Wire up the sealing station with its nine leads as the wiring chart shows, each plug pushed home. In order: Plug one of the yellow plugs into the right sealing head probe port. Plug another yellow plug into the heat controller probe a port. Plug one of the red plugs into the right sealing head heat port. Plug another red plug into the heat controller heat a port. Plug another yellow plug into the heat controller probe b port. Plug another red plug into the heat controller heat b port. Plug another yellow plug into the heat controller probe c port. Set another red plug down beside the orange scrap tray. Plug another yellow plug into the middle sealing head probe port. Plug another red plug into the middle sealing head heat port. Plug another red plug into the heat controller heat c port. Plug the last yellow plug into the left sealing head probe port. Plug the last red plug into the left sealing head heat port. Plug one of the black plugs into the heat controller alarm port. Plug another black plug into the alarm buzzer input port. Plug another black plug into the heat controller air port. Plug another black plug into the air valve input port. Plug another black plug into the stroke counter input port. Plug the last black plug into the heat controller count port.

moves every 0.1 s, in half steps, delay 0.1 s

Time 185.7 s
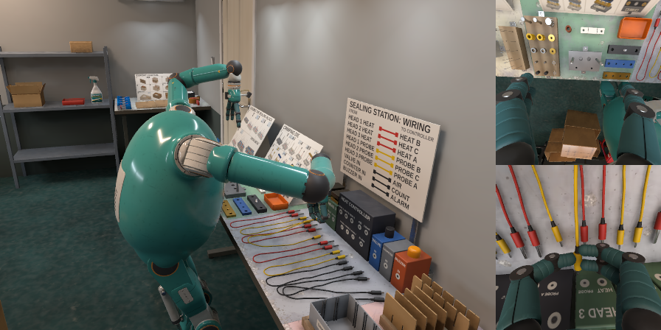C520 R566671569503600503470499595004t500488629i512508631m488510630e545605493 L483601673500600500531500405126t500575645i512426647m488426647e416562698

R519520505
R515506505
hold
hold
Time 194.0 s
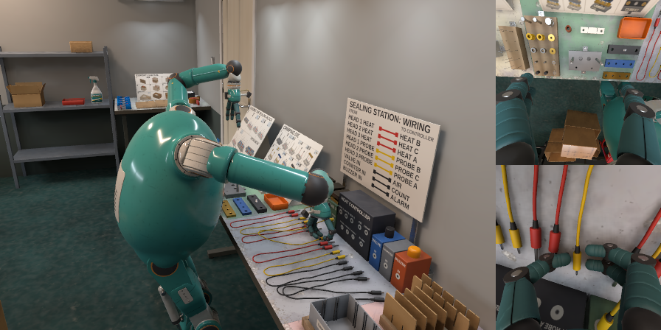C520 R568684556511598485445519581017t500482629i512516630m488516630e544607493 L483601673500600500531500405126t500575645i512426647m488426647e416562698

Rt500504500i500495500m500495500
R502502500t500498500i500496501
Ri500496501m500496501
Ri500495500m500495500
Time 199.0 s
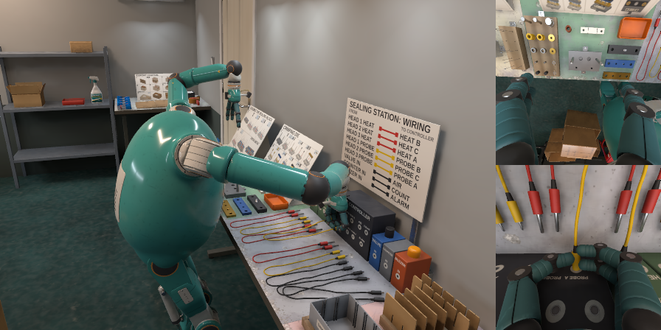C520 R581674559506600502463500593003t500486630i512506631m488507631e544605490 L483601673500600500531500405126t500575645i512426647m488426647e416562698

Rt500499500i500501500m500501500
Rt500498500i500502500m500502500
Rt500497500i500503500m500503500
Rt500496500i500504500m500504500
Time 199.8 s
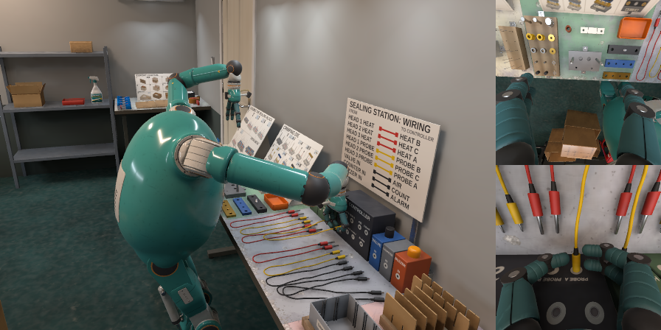C520 R581674559507600503463500593020t500478630i512515631m488516631e544605489 L483601673500600500531500405126t500575645i512426647m488426647e416562698

Rt500502500i500502500m500501500
R498494500
R496486499
R488476492496502499500
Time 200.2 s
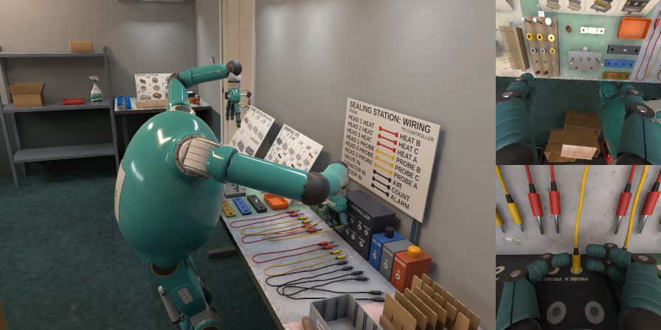C520 R580674559507600503463500593020t500480629i512518631m488518631e544605489 L483601673500600500531500405126t500575645i512426647m488426647e416562698

R479470485492504499500
R465476474486508501500
R452490462480514500500
R452498458477516498500
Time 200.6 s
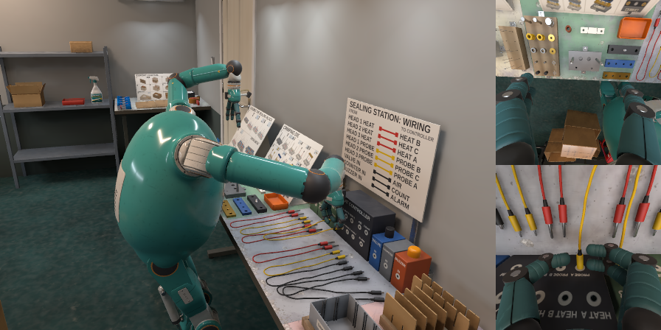C520 R576669555507600497466505594021t500480629i512518631m488518631e544602487 L483601673500600500531500405126t500575645i512426647m488426647e416562698

R457500463478512500500
R469500473484508501500
R481500483490506502500
R490500490
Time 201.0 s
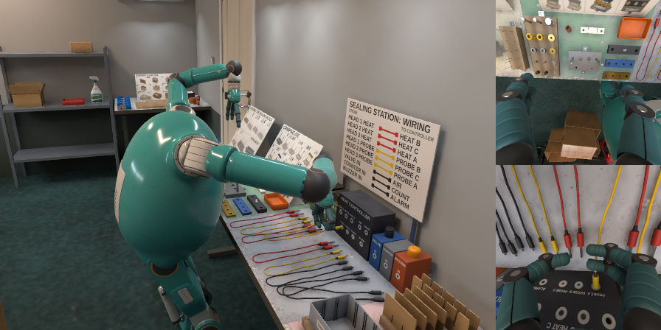C520 R567668547508598482475519595021t500480629i512518631m488518631e543601485 L483601673500600500531500405126t500575645i512426647m488426647e416562698

hold
hold
hold
R500508498
R499518496
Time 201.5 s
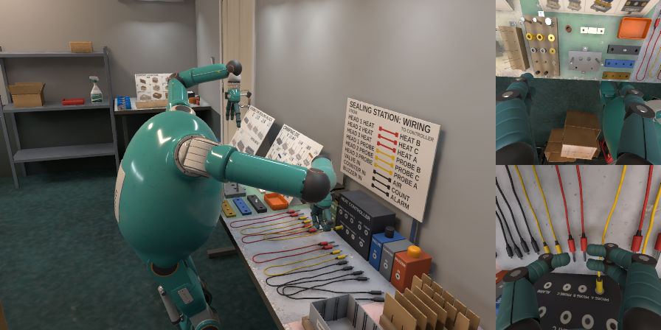C520 R566668546507598480476521595021t500480629i512518631m488518631e543600484 L483601673500600500531500405126t500575645i512426647m488426647e416562698

R501534496498498500500
R500548498498496502500
R500554498498496502500
R500552498500496500500
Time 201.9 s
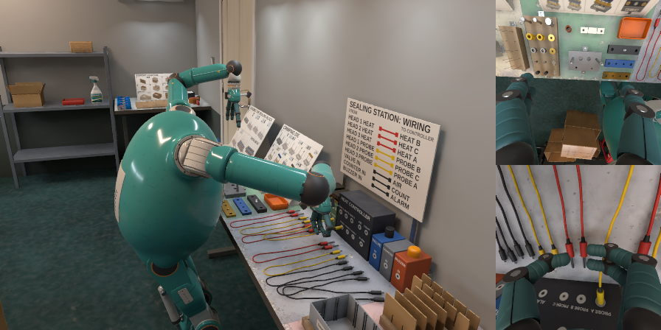C520 R566675545506598480475521594021t500480629i512518631m488518631e543604485 L483601673500600500531500405126t500575645i512426647m488426647e416562698

R500540498e499512504
R500524500
R500512500
Rm500501501
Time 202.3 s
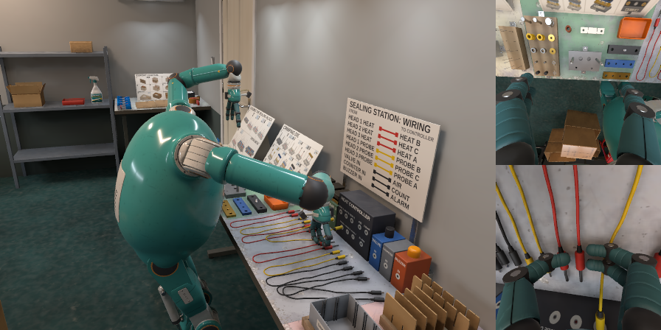C520 R566683545507598480473521594020t500481629i512518631m488518630e542607486 L483600673500600500531500405126t500575645i512426647m488426647e416562698

hold
Rt500499501m500502501
Ri500502500
Rt500499502m500503502
R504508497
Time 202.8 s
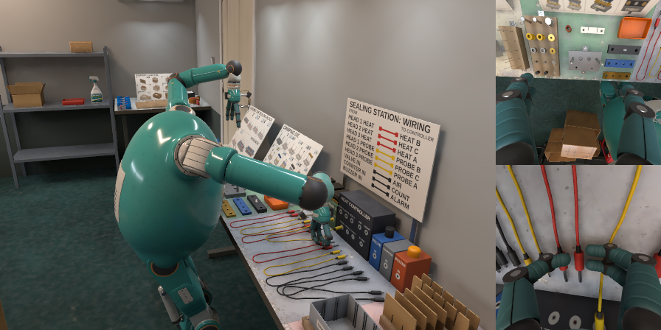C520 R566683545507598480473521594019t500481629i512517630m488517630e542607486 L483601673500600500531500405126t500575645i512426647m488426647e416562698

R504508499t500504501i500496501m500497501
R504508499t500504501i500496501m500496501
Rt500504500m500496500
R503506495t500504500i500495500m500495500
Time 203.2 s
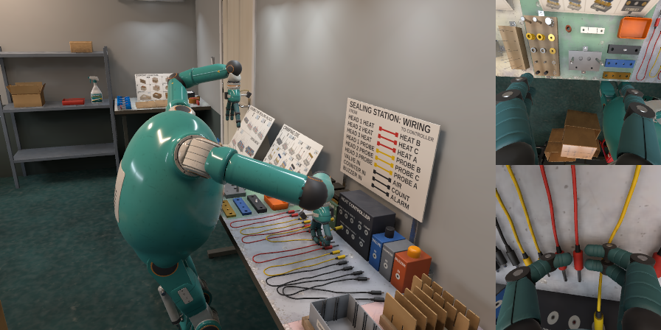C520 R566683546507598480473521594014t500484629i512516631m488515630e542607486 L483601673500600500531500405126t500575645i512426647m488426647e416562698

Ri500495500m500495500
Rt500503500i500495500
Rt500498500i500495500m500501500
Ri500494500
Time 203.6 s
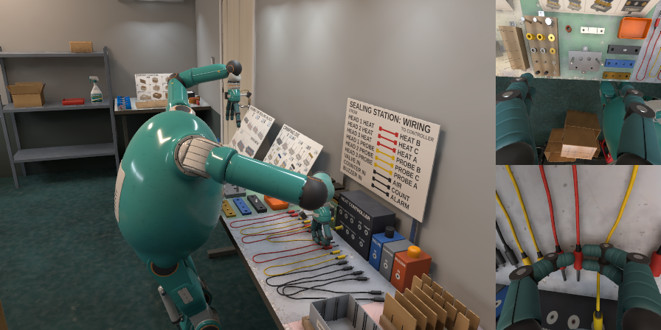C520 R566683546507598481473520594008t500487630i512512631m488512631e542607486 L483601673500600500531500405126t500575645i512426647m488426647e416562698

Rt500502498i500497498m500498499
Rt500505498m500496499
R501502496t500505498i500497497
R502492498t500505498m500496499
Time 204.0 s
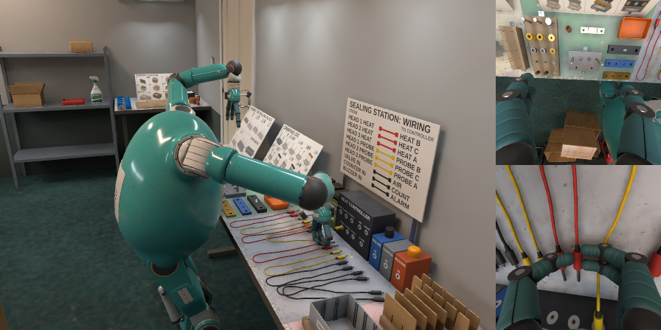C520 R566683546507598481473520594008t500486629i512511631m488511630e542607486 L483601673500600500531500405126t500575645i512426647m488426647e416562698

R500478500
R500460502t500506497i500495497m500495498
R499446508
R498438521500498498500
